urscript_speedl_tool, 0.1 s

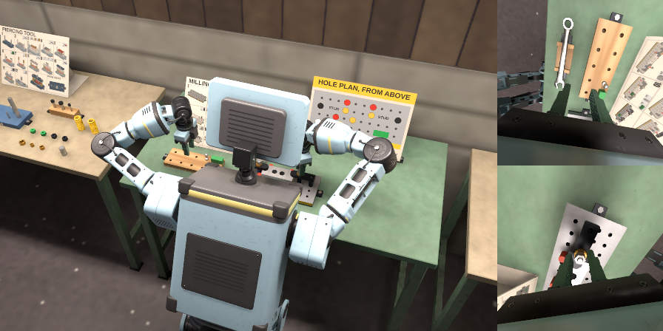R 157 1365 1248, 0 100 0, 25 0 -97, 28. L -285 1301 1319, 0 100 0, 34 0 94, 36. Base. Camera 1468, -3 73 68, 100 4 0

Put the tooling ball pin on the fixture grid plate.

speedl(in_tool([0.000, 0.001, -0.010, 0.00, 0.00, 0.00]), a=5) # right
rq_move(191) # right
speedl(in_tool([-0.003, 0.009, 0.001, 0.00, 0.00, 0.00]), a=5) # left
rq_move(190) # left
set_base([0.000, 0.000, 0.00])
